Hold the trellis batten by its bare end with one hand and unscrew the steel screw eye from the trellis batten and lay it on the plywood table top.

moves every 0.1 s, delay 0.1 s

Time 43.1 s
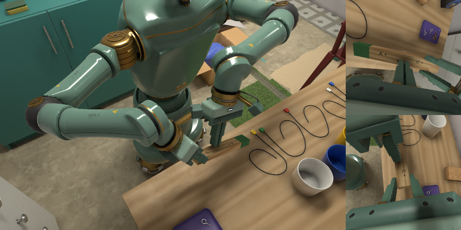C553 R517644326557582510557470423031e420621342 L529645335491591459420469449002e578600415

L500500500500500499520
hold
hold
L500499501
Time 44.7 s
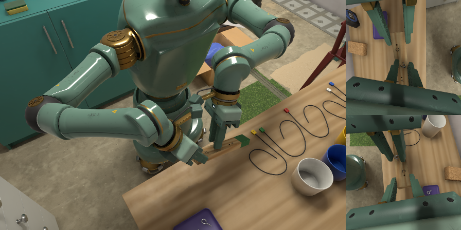C553 R517644326557582510556470423031e420621343 L529645335492591459483540590023e578612412

L500499501495555474500
L500499501495555474500
L500499501495552476478
L499499500497534485500
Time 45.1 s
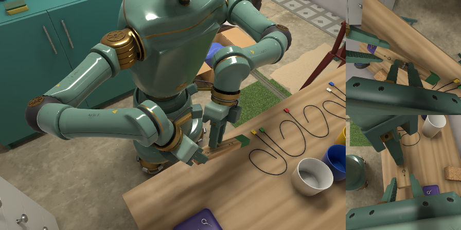C553 R517644326557582510556470423031e420621342 L529645335492591459566536566020e577616410

hold
L499500501
L499500501500496502500
L500500501502477510500
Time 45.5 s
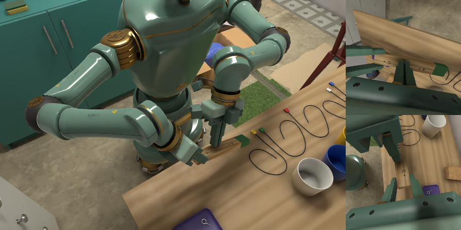C553 R517644326557582510556470423031e420621343 L529645335492591459580531551003e577618410

L500499501504457520500
L499499501505446525500
L499499501505444526500
L499500501505444525500
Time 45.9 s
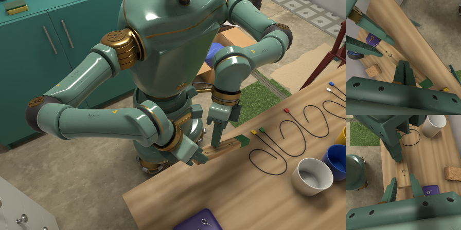C553 R517644326557582510557470423031e420621343 L529645335492591459526542587003e578616411

L500500501505443526500
L500500500505443526500
L500499500505443526500
L499499501505444525500e499485503
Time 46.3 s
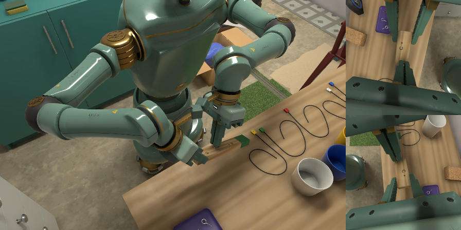C553 R517644326557582510556470423031e420621342 L529645335491591459441529576003e579611412

L499499501505444525500
L500500500505444525500
L500500500505443526500
L500500501505443526500
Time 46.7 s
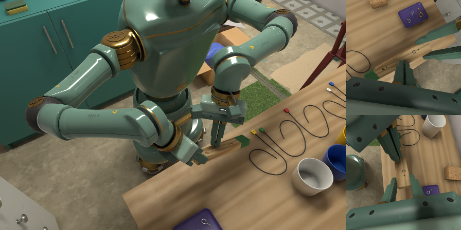C553 R517644326557582510556470423031e420621342 L529645335492591459400494508003e578606413

L500500501504447524500
L500500500502466515500
L500500500501486505520
hold
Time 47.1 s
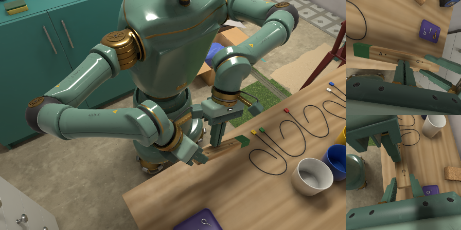C553 R517644326557582509556470423031e420621342 L529645335491591459419469450003e578601414

hold
hold
L500499501499504498500
L500499501498523490500e502503500
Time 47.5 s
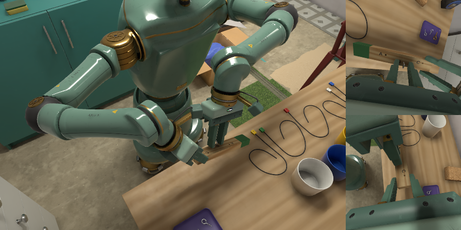C553 R517643326557582510556470423031e420621342 L529645335492591459419470450023e577601414

L500499501496544481500
L500499500495554476500
L499499500495556474500
L499499500495556474500
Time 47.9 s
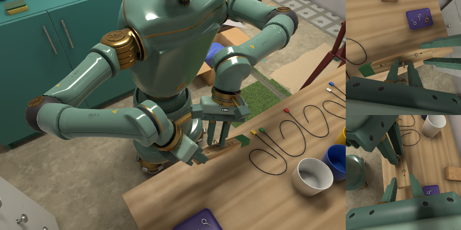C553 R517644326557582510556470423031e420621343 L529645335491591458401494508023e579604414

L499499501495556474500
L500499501495556474500
L500499501495556474500
L500500500495556474500
